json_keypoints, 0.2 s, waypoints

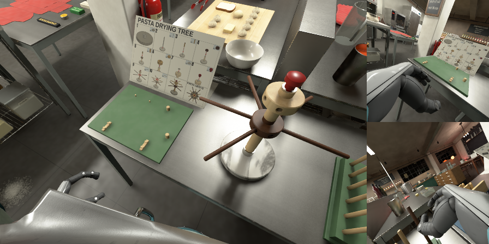R 418 -561 189, 87 43 -24, 47 -87 16, 14, tips 18 27 107, 17 67 108, 7 44 74. L 202 324 61, 60 -62 -50, -71 -70 1, 54, tips 15 -12 124, 21 -81 125, 4 -81 125. Base. Camera 113 19 634, 56 16 -81, 27 -96 0
{"right": {"points": [313.3, -612.0, 217.7, 410.3, -546.4, 186.6, 425.9, -575.5, 192.0], "thumb": [17.7, 26.7, 106.7], "index": [17.3, 66.8, 107.7], "middle": [6.5, 43.5, 73.9]}, "left": {"points": [129.6, 398.5, 121.5, 175.8, 298.2, 61.7, 228.5, 350.1, 61.1], "thumb": [15.4, -12.2, 124.1], "index": [21.1, -81.0, 125.3], "middle": [4.2, -81.1, 124.9]}, "base": [0.0, 0.0, 0.000]}

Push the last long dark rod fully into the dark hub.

{"right": {"points": [321.4, -623.0, 168.7, 420.8, -555.6, 153.1, 435.7, -585.4, 155.1], "thumb": [17.6, 26.3, 106.8], "index": [17.3, 66.6, 107.7], "middle": [6.5, 43.6, 73.6]}, "left": {"points": [129.7, 398.4, 121.4, 175.9, 298.2, 61.6, 228.6, 350.1, 61.0], "thumb": [15.8, -12.5, 124.1], "middle": [4.4, -81.5, 124.9]}}
